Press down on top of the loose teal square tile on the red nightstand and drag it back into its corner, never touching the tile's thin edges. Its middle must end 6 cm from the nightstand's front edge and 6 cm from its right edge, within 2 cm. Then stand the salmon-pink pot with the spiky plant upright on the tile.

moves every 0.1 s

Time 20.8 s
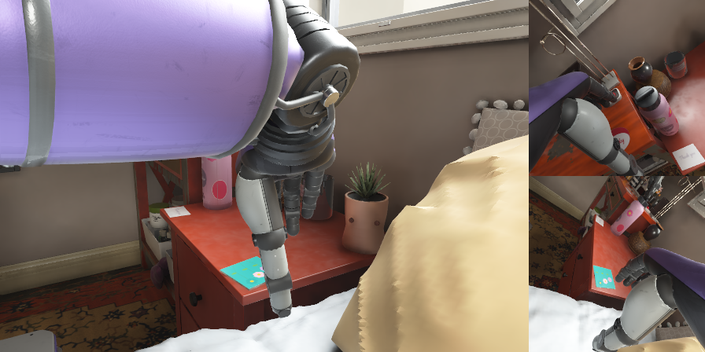C513 R505564379510598514491486599145t527496718i537665719m507671719r478672713l451673684e413489259 L442515538500600500413500450168t526519716i537318718m507317719r478316713l451319680e316459597

R505491508506511504500t499512500i500494500m500488500r500488500l500493503
R507489510507514505500i500494500m500488500r500488500l500490504
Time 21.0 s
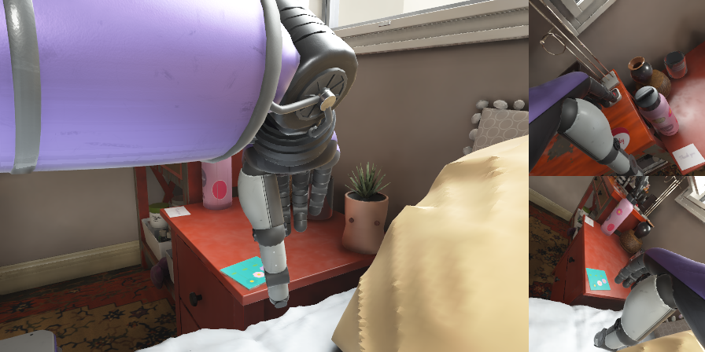C513 R506562381508598518501482598131t526504718i537660719m507663719r478663713l452667687e412490259 L442515538500600500413500450168t526519716i537318718m507317719r478316713l451319680e316459597

R508488510508515505500t500504500i500496500m500495500r500495500l500495502
R507487510509515504500i500498500r500496500l500498501
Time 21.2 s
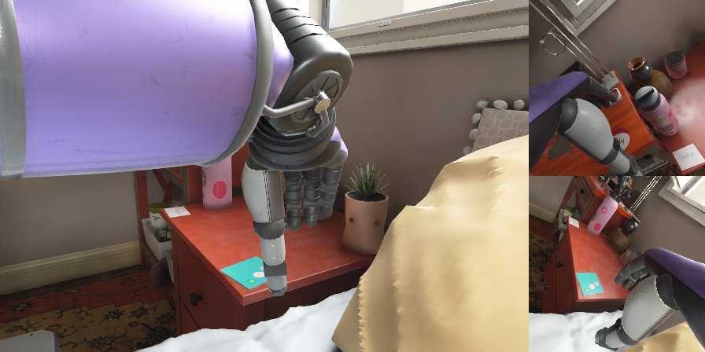C513 R508560384506597523513476596126t526506718i537657719m507659719r478660713l453659690e410491258 L442515538500600500413500450168t526519716i537318718m507317719r478316713l451319680e316459597

R507487510509515504500t500505500i500497500m500499500
R507488511509515504500t500501500i500499500m500497500l499501500
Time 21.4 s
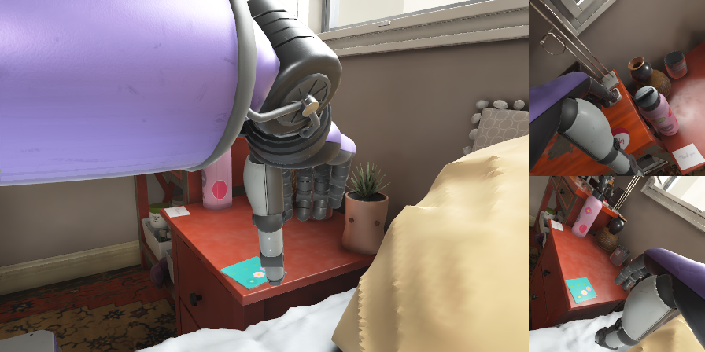C513 R510557386505596529525471592123t526509718i537656719m507659719r478658713l452661690e408492257 L442515538500600500413500450168t526519716i537318718m507317719r478316713l451319680e316459597

R507488511509515504500t500504500i500497500m500498500
R507488511509515504500t500498500i500501500m500498500
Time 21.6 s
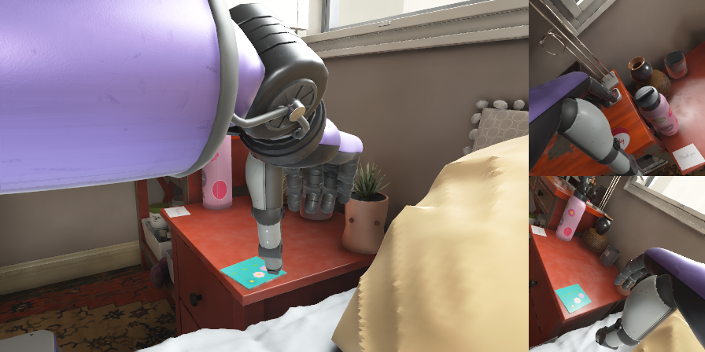C513 R512554390505594534537466586121t526509718i537655719m507658719r478658713l452660690e406494257 L442515538500600500413500450168t526519716i537318718m507317719r478316713l451319680e316459597

R507488510509515504500
R506489511509515504500
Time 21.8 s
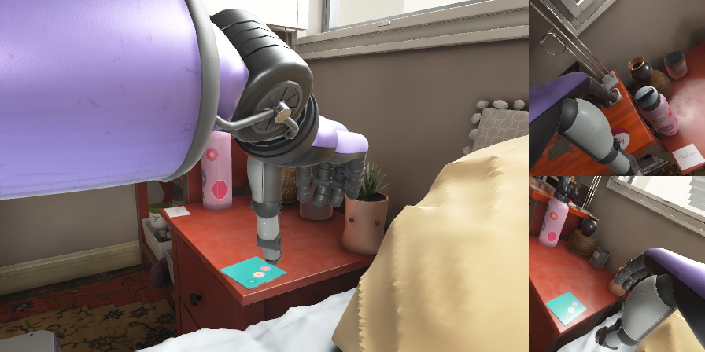C513 R513552392506592540548463579123t526508718i537656719m507657719r478658713l451661690e404495257 L442515538500600500413500450168t526519716i537318718m507317719r478316713l451319680e316459597

R507488511509516503500
R506490511509515504500
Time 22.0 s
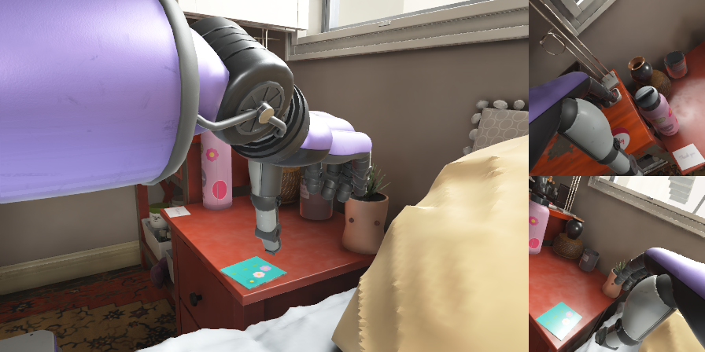C513 R516549395508589545559460570123t526507718i537657719m507657719r478658713l451661690e401496256 L442515538500600500413500450168t526519716i537318718m507317719r478316713l451319680e316459597

R506491511509515504500
R506493511508515504500
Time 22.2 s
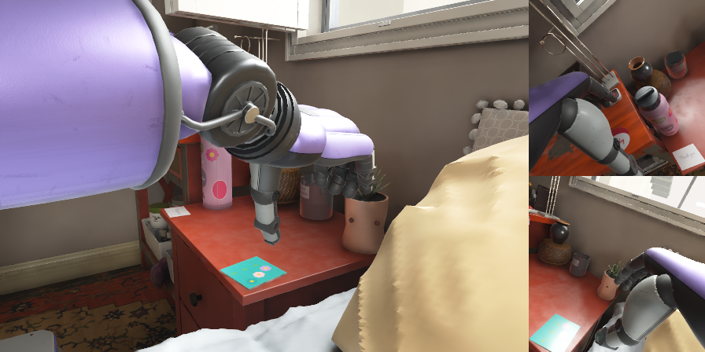C513 R517548398509586550569458560123t526507718i537657719m507657719r478658713l451661690e399499257 L442515538500600500413500450168t526519716i537318718m507317719r478316713l451319680e316459597

R506494512508515503500
R505495513508515503500
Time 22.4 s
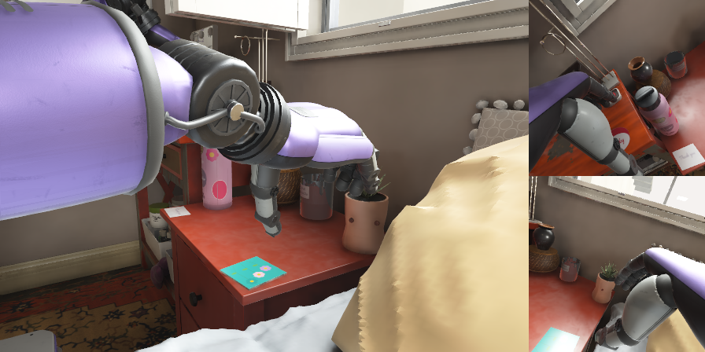C513 R519546401512583554576457549123t526507718i537657719m507657719r478658713l451661690e396505260 L442515538500600500413500450168t526519716i537318718m507317719r478316713l451319680e316459597

R504498512508515504500
R504499512508515504500
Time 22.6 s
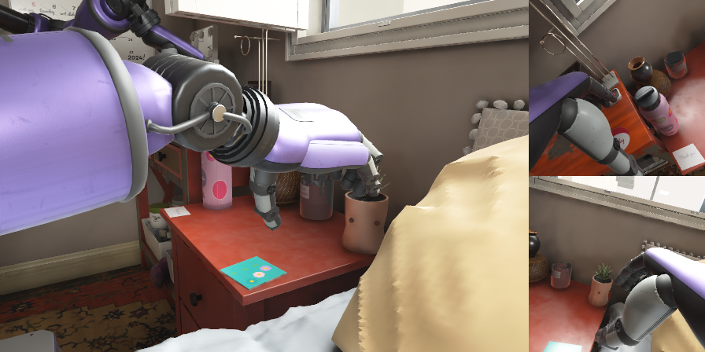C513 R521546403516580557583458536123t526507718i537657719m507657719r478658713l451661690e390514267 L442515538500600500413500450168t526519716i537318718m507317719r478316713l451319680e316459597

R505500511508515504500
R505500512508515503500e482541552
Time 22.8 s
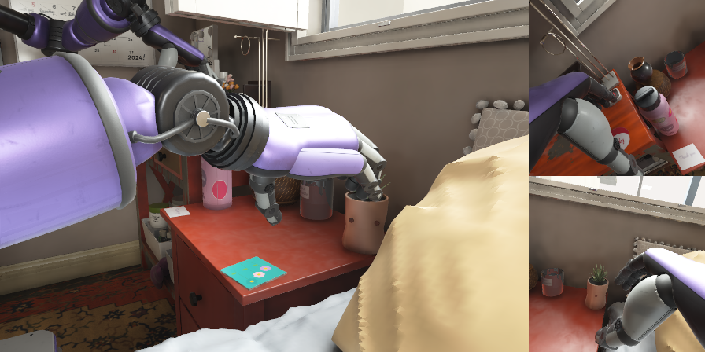C513 R522546405519577561588459524123t526507718i537657719m507657719r478658713l451661690e384524276 L442515538500600500413500450168t526519716i537318718m507317719r478316713l451319680e316459597

R504499512507515503500e487531546
R504500512507516504500e491525543
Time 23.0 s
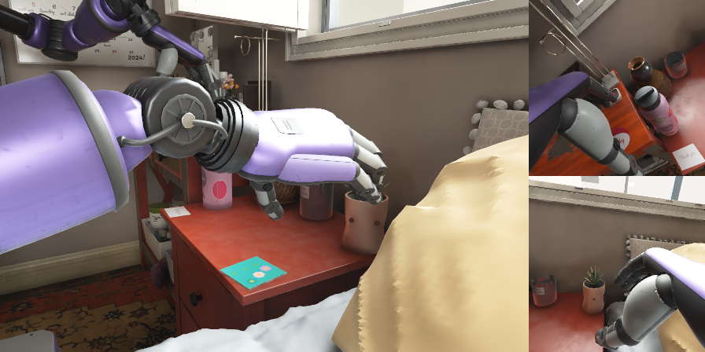C513 R524546408524574563592461511123t526507718i537657719m507657719r478658713l451661690e379531285 L442515538500600500413500450168t526519716i537318718m507317719r478316713l451319680e316459597

R505499512508516504500e493522543
R504500512507515505500e495520543
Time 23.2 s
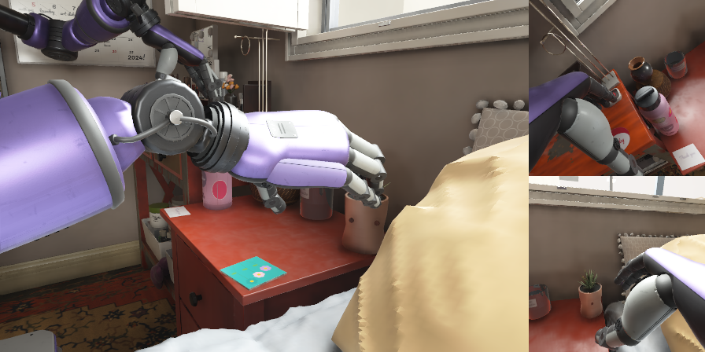C513 R525545410529571564594465497123t526507718i537657719m507657719r478658713l451661690e375536292 L442515538500600500413500450168t526519716i537318718m507317719r478316713l451319680e316459597

R504500512507515505500e496517544
R504499513507515504500e498515544
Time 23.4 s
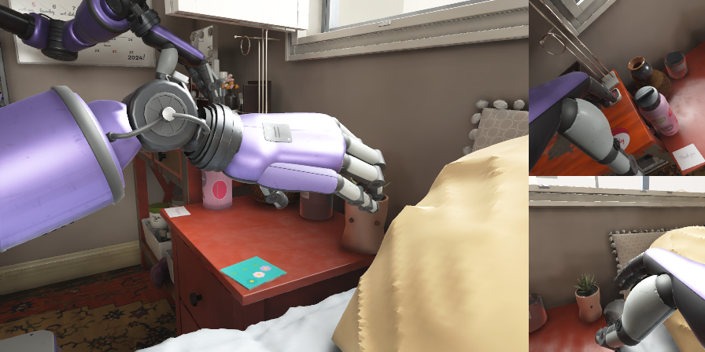C513 R527545413533568565594470484123t526507718i537657719m507657719r478658713l451661690e372540300 L442515538500600500413500450168t526519716i537318718m507317719r478316713l451319680e316459597

R504499513507515504500e499513545
R505499513507515504500e496515555
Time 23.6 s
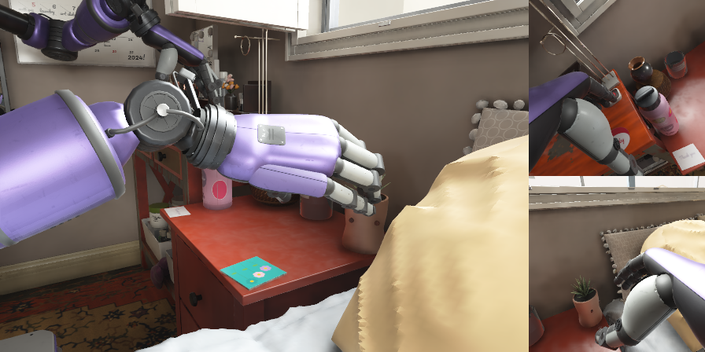C513 R528545415539565565592474471123t526507718i537657719m507657719r478658713l451661690e370543309 L442515538500600500413500450168t526519716i537318718m507317719r478316713l451319680e316459597

R505499514508515505500e497513559
R505500515508515505500e503508551
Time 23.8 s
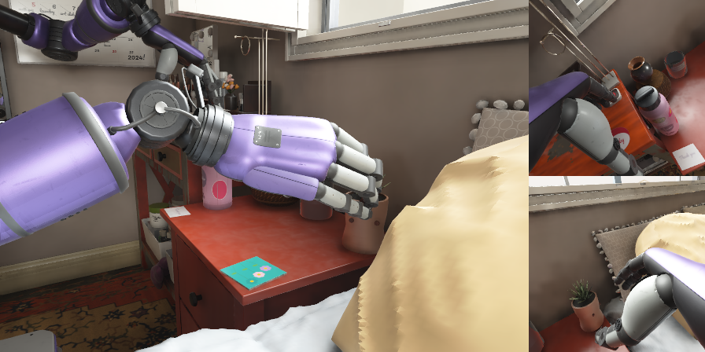C513 R530545418543563565589480459123t526507718i537657719m507657719r478658713l451661690e367546320 L442515538500600500413500450168t526519716i537318718m507317719r478316713l451319680e316459597

R506500515507516505500e510503543
R507502516507516505500e515500539
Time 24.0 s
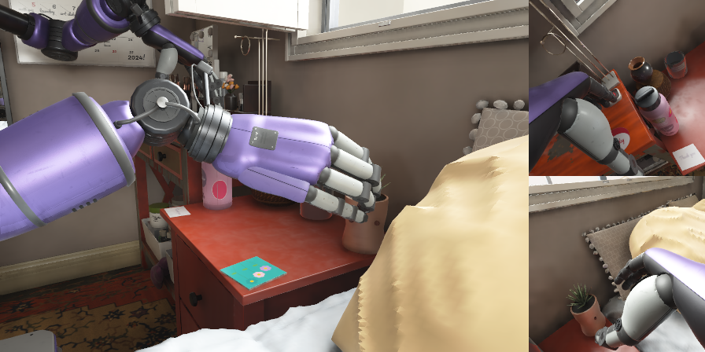C513 R532545420549560563584486447123t526507718i537657719m507657719r478658713l451661690e367547328 L442515538500600500413500450168t526519716i537318718m507317719r478316713l451319680e316459597

R509503519507515505500e521497536
R513509521507513505500e528495531
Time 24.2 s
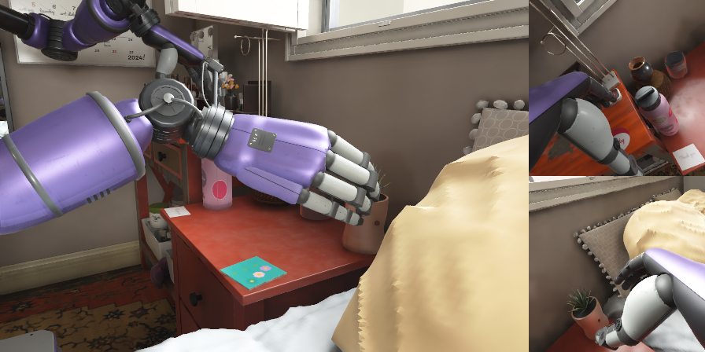C513 R534546424554558560578493437123t526507718i537657719m507657719r478658713l451661690e368547335 L442515538500600500413500450168t526519716i537318718m507317719r478316713l451319680e316459597

R517513522506511504500e534492525
R515513519504507503500e535491513
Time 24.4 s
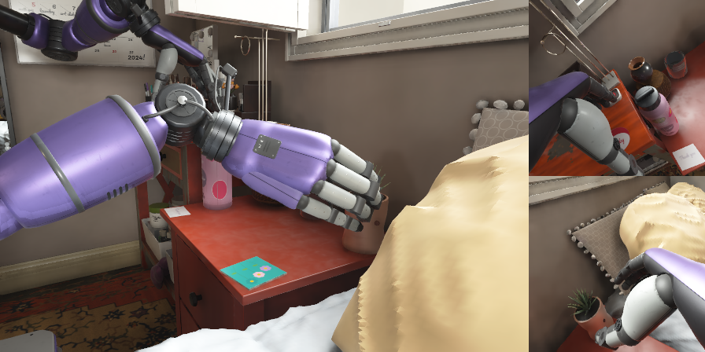C513 R539550429558557558572498431123t526507718i537657719m507657719r478658713l451661690e373546340 L442515538500600500413500450168t526519716i537318718m507317719r478316713l451319680e316459597

R510509513502504502500e532491503
R504504505e523493500
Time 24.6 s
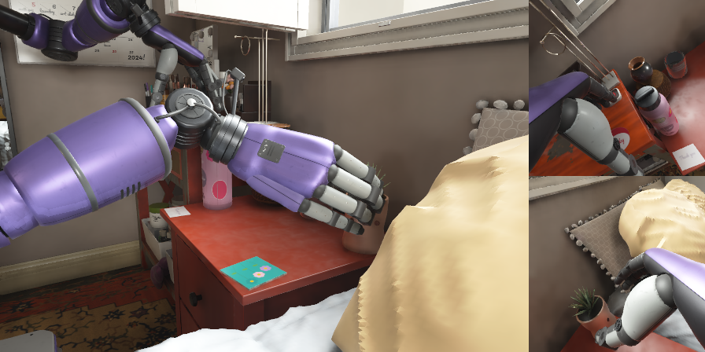C513 R541551431559557557570499428123t526507718i537657719m507657719r478658713l451661690e378545341 L442515538500600500413500450168t526519716i537318718m507317719r478316713l451319680e316459597

Re514495501
hold
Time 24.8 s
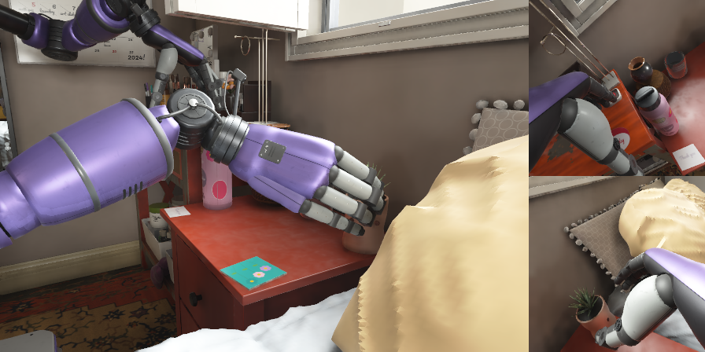C513 R541552431559557557570499429123t526507718i537657719m507657719r478658713l451661690e379544340 L442515538500600500413500450168t526519716i537318718m507317719r478316713l451319680e316459597

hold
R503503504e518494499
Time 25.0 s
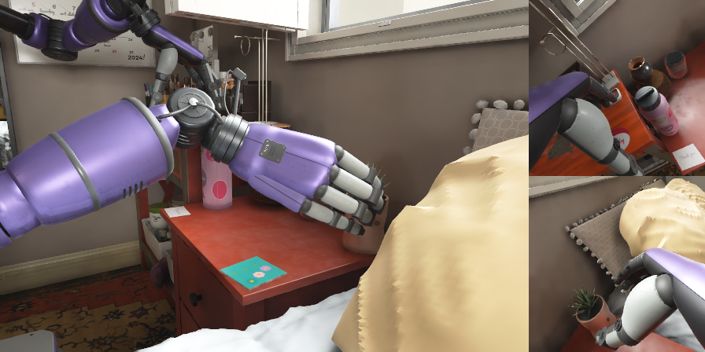C513 R541552431558557558571499429123t526507718i537657719m507657719r478658713l451661690e380544340 L442515538500600500413500450168t526519716i537318718m507317719r478316713l451319680e316459597

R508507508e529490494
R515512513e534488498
